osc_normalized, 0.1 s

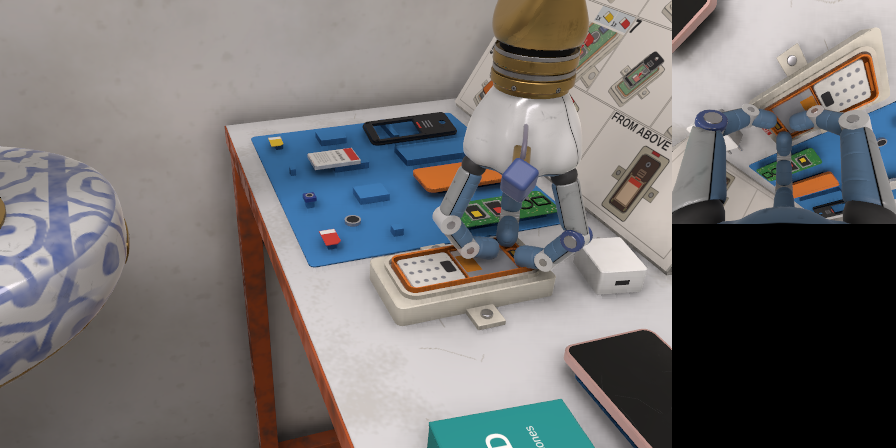R 526 -152 21, -1 0 -100, -40 92 0, 17, tips 0 -18 133, 13 8 131, -15 8 132. Camera 228 -538 337, 30 80 -52, 93 -36 -1

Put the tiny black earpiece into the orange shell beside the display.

[0.000, 0.000, 0.009, 0.000, 0.000, 0.000, 0.75, 0.000, 0.000, 0.000, 0.000, 0.000, 0.000, 0.000, 0.000, 0.000]
